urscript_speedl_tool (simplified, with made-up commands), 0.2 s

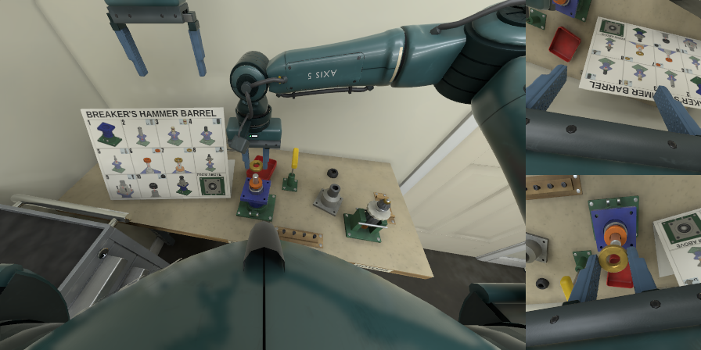R -17 331 317, 0 100 1, -100 0 3, 35. L -182 137 393, 0 100 0, -100 0 0, 110. Base. Head 0 50. Camera 544, 0 77 64, 100 0 0

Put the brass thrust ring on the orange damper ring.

right: speedl(in_tool([0.006, 0.008, 0.059, -0.01, 0.00, -0.15]), a=5)
right: rq_move(253)
left: speedl(in_tool([0.000, 0.000, 0.000, 0.00, 0.00, 0.00]), a=5)
left: rq_move(0)
set_base([0.000, 0.000, 0.00])
set_head([0.00, 0.00])
